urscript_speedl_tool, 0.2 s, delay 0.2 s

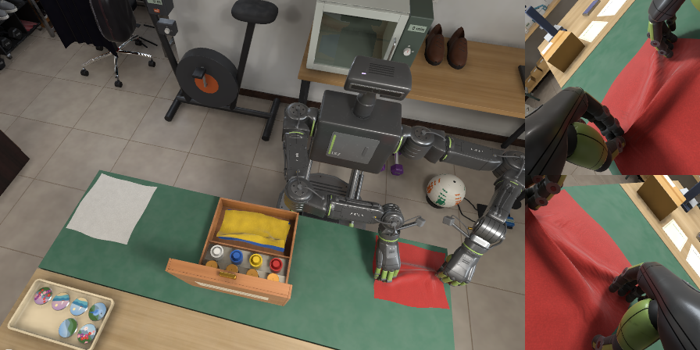R 435 1086 328, -2 100 7, 12 7 -99, 65, tips 15 8 124, 21 86 125, 3 90 125, -13 86 122, -28 88 109. L 615 1066 289, -2 100 -2, 56 3 83, 0, tips 18 -38 122, 22 -50 125, 7 -46 125, -13 -47 121, -28 -49 109. Base. Camera 1864, 1 84 54, 100 -1 0

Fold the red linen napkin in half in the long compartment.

speedl(in_tool([0.013, -0.027, 0.002, 0.00, 0.00, 0.00]), a=5) # right
rq_move(92) # right
set_thumb([0.000, 0.000, 0.000]) # right
set_index([0.000, 0.000, 0.000]) # right
set_middle([0.001, -0.006, 0.000]) # right
set_ring([0.000, 0.000, 0.000]) # right
set_little([0.000, 0.000, 0.000]) # right
speedl(in_tool([0.000, 0.000, 0.000, 0.00, 0.00, 0.00]), a=5) # left
rq_move(255) # left
set_thumb([0.000, 0.000, 0.000]) # left
set_index([0.000, 0.000, 0.000]) # left
set_middle([0.000, 0.000, 0.000]) # left
set_ring([0.000, 0.000, 0.000]) # left
set_little([0.000, 0.000, 0.000]) # left
set_base([0.000, 0.000, 0.00])
